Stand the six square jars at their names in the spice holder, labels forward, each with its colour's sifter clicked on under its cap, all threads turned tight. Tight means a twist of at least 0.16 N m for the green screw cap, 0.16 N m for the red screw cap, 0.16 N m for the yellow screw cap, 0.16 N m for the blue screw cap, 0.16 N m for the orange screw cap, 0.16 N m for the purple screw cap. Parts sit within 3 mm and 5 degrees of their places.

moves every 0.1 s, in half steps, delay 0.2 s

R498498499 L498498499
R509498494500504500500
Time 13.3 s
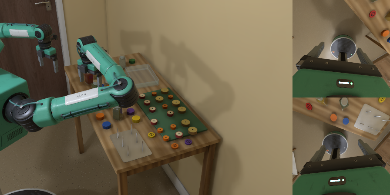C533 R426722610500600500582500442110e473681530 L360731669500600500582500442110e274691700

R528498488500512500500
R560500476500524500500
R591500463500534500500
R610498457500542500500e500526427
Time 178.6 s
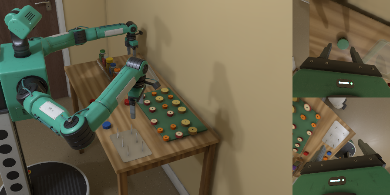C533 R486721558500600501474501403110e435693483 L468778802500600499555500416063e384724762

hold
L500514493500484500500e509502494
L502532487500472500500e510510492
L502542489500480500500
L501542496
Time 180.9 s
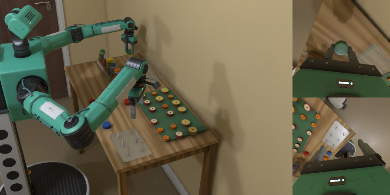C533 R486722558500600501474501403110e435693483 L461764800500600500585500448044e372718769

L419456490498406499500
L419468490497408501500e429494522
L420478489499408502500e425496517
L420484489499408502500e428498513
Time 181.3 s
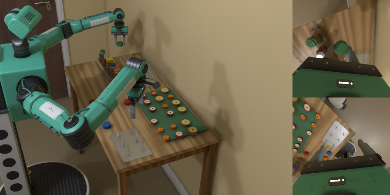C533 R486721558500600501474501403110e435693483 L444751798500600500599500514044e354717775

L420488489500406500500e427498510
L422492490500408500500e427494508
L428496492498418499500e433490505
L438498491498430499500
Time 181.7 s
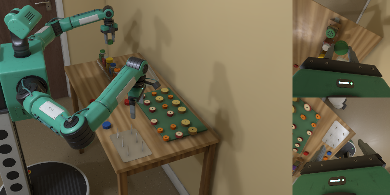C533 R486721558500600501474501403110e435692483 L425748795500600501560500580044e336716777

L456498494499448502500
L473498496499468502500
L489498498500486500500
hold
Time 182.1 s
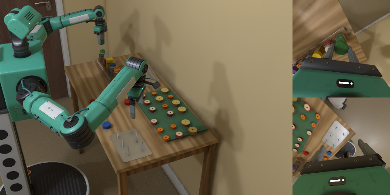C533 R486721558500600501474501403110e435693483 L415748794500600500525500597044e326714777

L498498499500500500500
hold
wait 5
L508514496
L517532493
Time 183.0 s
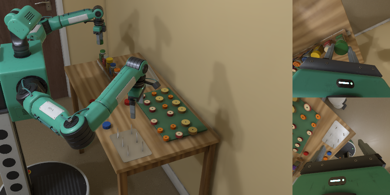C533 R486721558500600501474501403110e435693483 L414748794500600500522500598044e325714777

L516544494
L508544498
L501540498
L498534499
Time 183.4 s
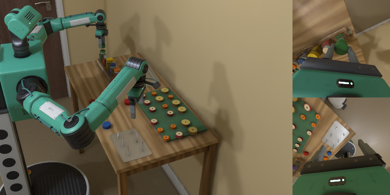C533 R486721558500600501474501403110e435693483 L418757793499600500522501598044e327716777

L498528499
L498522499
L498514499
L497508498500508500500
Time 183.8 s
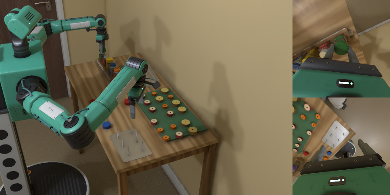C533 R486721558500600501474501403110e435693483 L418764793500600500522500598044e327718777

L497508498500548500500
L497508498499592502500
L497508498499612502500
L497508498500616500500e500498500
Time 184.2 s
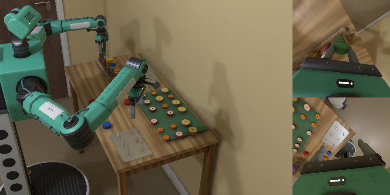C533 R486721558500600501474501403110e435693483 L418764793500600500555500584044e327718777

L497508498500616500500e500496500
L497508498499616502500e504498501
L496508499499618502500
L496506499499618502500
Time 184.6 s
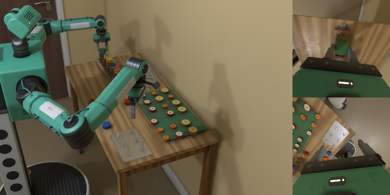C533 R486722558500600501474501403110e435692483 L418764793500600500599500512044e327717777

L496506499499616502500
L496506499499616502500
L496506499499616502500
L497506501499616502500
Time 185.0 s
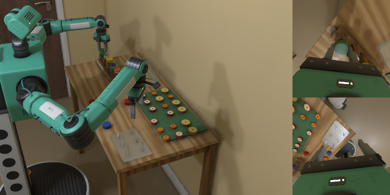C533 R486721558500600501474501403110e435693483 L418764793500600500564500423044e326717777

L497506501499616502500e504496501
L497506501499616502500
L497506501499616502500
L497506501499618502500
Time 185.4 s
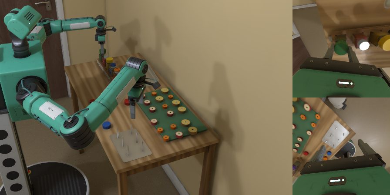C533 R486721558500600501474501403110e435693483 L418764793500600500493500400044e326717777

L497504501500616500500
L498504499500616500500
L498504499499616502500
L498504499499616502500e509494501
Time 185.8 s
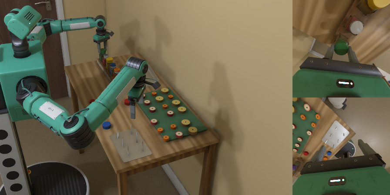C533 R486721558500600501474501403110e435693483 L418765794500600500418500442044e326717777

L498504499500616500500
L498504499500616500500
L499504497500616500500
L499504497500616500500
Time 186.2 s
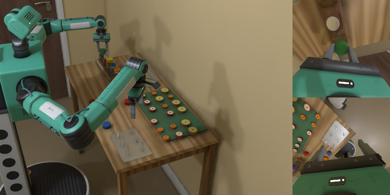C533 R486721558500600501474501403110e435693483 L418765794500600500403500526044e327716777

L498504496500616500500
L497504498500606500500
L497502498500564500500
L497502498500524500500
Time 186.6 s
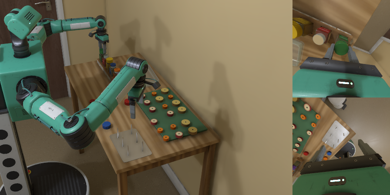C533 R486721558500600501474501403110e435693483 L418765793500600500455500589044e327717777

hold
hold
L498502499499498502510
L498502499499488502500
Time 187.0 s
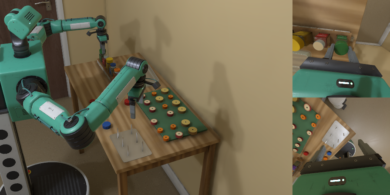C533 R486721558500600501474501403110e435693483 L418765793500600500465500594044e327717777

L498500499500450500500
L497498498501412498500
L497498498500396500500e504496501
L498496499500394500500
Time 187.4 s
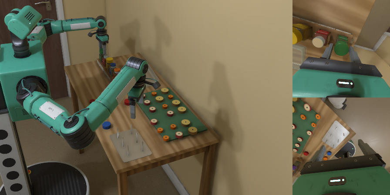C533 R486721558500600501474501403110e435693483 L418765793500600500426500568054e326717777

L498496499502392501500
L498500499502392501500
L498498499500392500500
L498498499500392500500
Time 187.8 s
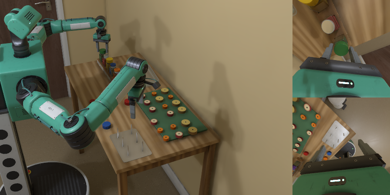C533 R486721558500600501474501403110e435692483 L418765793499600500400499492054e327717777

L498498499500392500500
L498498499502392501500e500496500
L498498499502394501500
L498498499500392500500
